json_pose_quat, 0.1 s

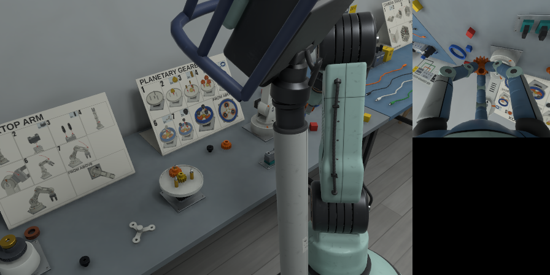R 325 -356 977, 42 -42 -80, 58 81 -12, 16, tips 0 -15 146, 14 8 146, -14 8 146. Base. Camera -298 575 1586, 65 -49 -58, -61 -80 -1
{"arm": {"position": [0.325, -0.356, 0.977], "rotation": [0.279, 0.274, 0.908, -0.150], "gripper": 0.016, "thumb": [0.000, -0.015, 0.146], "index": [0.014, 0.008, 0.146], "middle": [-0.014, 0.008, 0.146]}, "base": [0.000, 0.000, 0.000]}

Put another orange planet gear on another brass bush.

{"arm": {"position": [0.349, -0.302, 0.983], "rotation": [0.304, 0.268, 0.907, -0.118], "gripper": 0.002, "thumb": [0.000, -0.005, 0.142], "index": [0.001, 0.001, 0.139], "middle": [-0.002, 0.001, 0.140]}}
